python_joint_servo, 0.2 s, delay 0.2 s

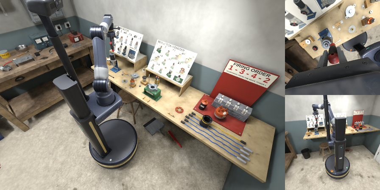R joints -38 35 51 0 95 53, 472 321 1175, -1 -1 -100, -25 -97 1, 31. Torso joints 536. Base. Camera -321 -719 1771, 53 44 -73, 63 -77 0
arm.servo_j([-0.663, 0.619, 0.882, -0.003, 1.655, 0.918])
arm.gripper.move(0.031)
torso.move(0.536)
base.move(0.000, 0.000, 0.000)

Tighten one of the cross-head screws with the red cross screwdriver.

arm.servo_j([-0.666, 0.618, 0.882, -0.011, 1.655, 0.035])
arm.gripper.move(0.022)
